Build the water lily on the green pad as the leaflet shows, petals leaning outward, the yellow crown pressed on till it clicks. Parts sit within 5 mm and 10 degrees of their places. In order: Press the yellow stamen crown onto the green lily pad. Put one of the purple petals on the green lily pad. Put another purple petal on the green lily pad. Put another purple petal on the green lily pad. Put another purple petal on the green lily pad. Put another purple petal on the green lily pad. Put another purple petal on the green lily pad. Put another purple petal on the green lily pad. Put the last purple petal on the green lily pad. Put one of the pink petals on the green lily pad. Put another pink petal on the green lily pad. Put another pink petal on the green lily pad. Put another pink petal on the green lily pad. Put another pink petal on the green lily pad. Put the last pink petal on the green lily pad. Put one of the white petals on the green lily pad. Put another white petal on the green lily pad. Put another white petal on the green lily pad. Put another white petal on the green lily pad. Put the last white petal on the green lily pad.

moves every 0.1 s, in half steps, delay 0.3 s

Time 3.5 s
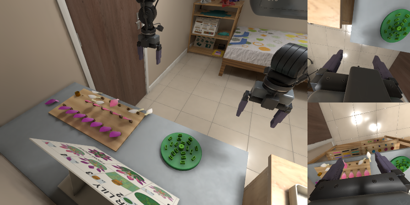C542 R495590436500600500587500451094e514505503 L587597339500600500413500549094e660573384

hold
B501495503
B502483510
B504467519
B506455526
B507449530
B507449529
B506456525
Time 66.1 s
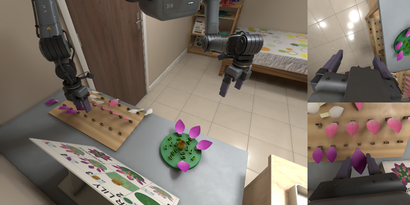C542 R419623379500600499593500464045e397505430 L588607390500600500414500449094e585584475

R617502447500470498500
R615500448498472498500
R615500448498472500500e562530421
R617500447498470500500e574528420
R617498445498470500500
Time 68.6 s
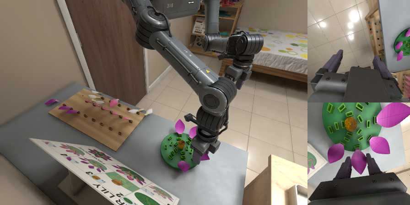C542 R545634324504600496574500567045e500535379 L588607390500600500414500449094e585583475

R498512500501500504500
R500516502501500504500
R500516500
R498518498
R500516500
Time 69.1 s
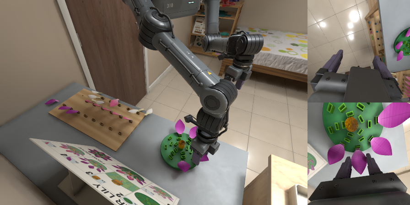C542 R544636324502600496574501567045e502536380 L588607390500600500414500449094e585583475

R500510500
hold
hold
hold
R500500500500500500511
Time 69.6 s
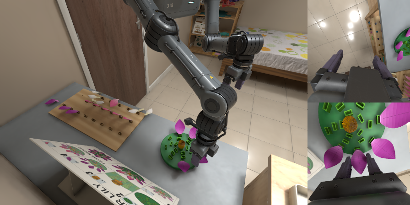C542 R544640324501600496574502567045e507539383 L588607390500600500414500449094e585583475

hold
hold
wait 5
R493482504500502500497
R482464510502506500496
R454458516502510500500
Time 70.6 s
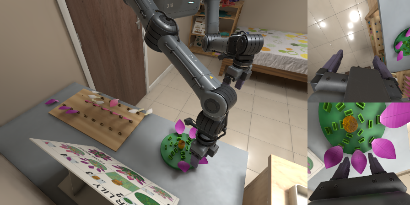C542 R544640324501600496574502567056e507539383 L588607390500600500414500449094e585583475

R429468530504516499500e371474473
R407482543505522497500e359480484
R394492550505524497500
R388498551505524497500
R390500549508526498500
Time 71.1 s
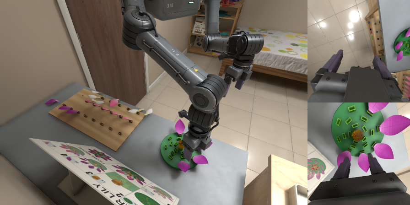C542 R535632328501600497579501561052e485533376 L588607390500600500414500449094e585583475

R392500549508526498500
R392498549506526499497
R388498549506524499497
R388500549508524498500e408474545
R390500549508526498497
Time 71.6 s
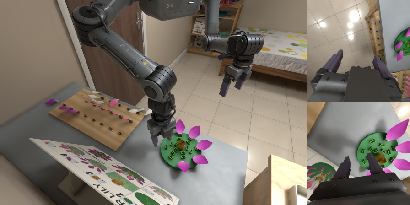C542 R505631341503600501591496541052e450531380 L588607390500600500414500449094e585583475

R392498549506526499500
R390498549506524499500
R390498549506526501500
R390500549506526501500
R390500549506524501500
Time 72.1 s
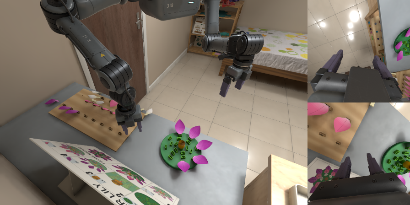C542 R475630354505600506598494517049e424525393 L588607390500600500414500449094e585583475

R390498549506524501500
R390498547506526501500
R392498547508526500500
R390498549508524500500
R390498549506524501500
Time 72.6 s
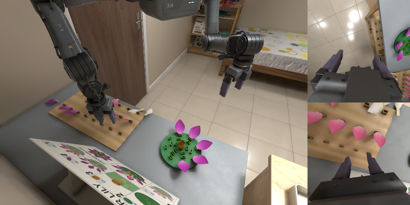C542 R444630368507599510600494493049e407515409 L588607390500600500414500449094e585583475

R390498549507526503500e480480541
R392498549507524503500
R397500545507524503500
R409502541505520503500
R425502533504516501500
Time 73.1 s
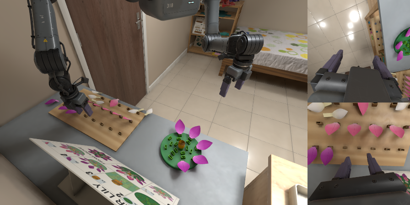C542 R413630381509598515595496468049e400507422 L588607390500600500414500449094e585583475

R448508526504512501500
R469512517502508502500
R487512507
R495510503
R500506500
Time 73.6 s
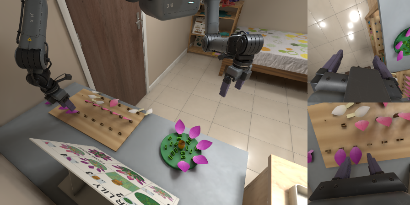C542 R391630391510598518588500452049e399505426 L588607390500600500414500449094e585583475

hold
hold
R503514503
R506528507498500500500
R506532507
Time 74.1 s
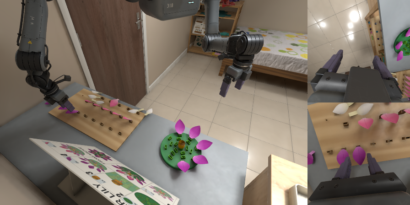C542 R389632392510598518587500451049e399506425 L588607390500600500414500449094e585583475

R504530507
R503528505
R503524503
R502514502
hold
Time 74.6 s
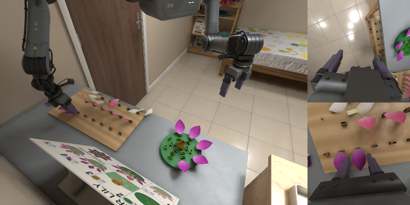C542 R390639393510598518587500451049e400508422 L588607390500600500414500449094e585583475

hold
R500500500500500500497
R500500500500500500496
hold
R500500500500500500497
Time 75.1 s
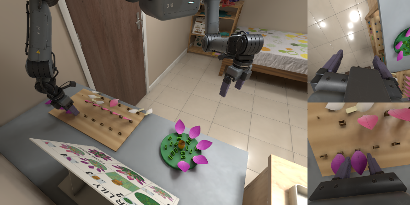C542 R390642394510598517587500451049e401510421 L588607390500600500414500449094e585583475

hold
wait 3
R500478500
R500450500
R504424499498496500500
R514410497498486498500
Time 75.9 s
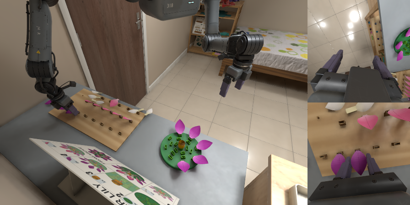C542 R391642394510598518587500451045e401510421 L588607390500600500414500449094e585583475

R537414490494462493500e488458550
R563430480492438490500
R580460474489424488500
R585486475487416487500
R587498475487414487500
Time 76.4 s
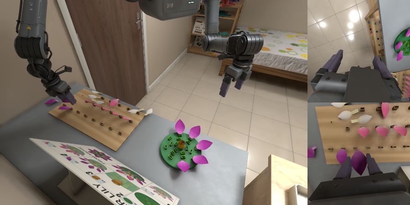C542 R396620392509598515595496470045e397499433 L588607390500600500414500449094e585583475

R586500473487416489500
R586502473486416491500
R585502475486416491500
R585500475486414491500
R584500473486414493500
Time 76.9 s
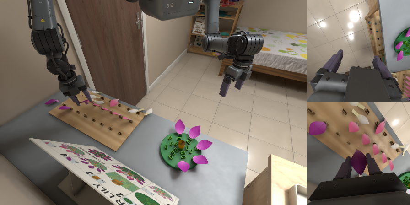C542 R419617385510599511587486548045e398496431 L588607390500600500414500449094e585583475

R584500473487416495500
R584500473485416495500
R585500475485414495500
R585500475485416497500
R584500473485416499500
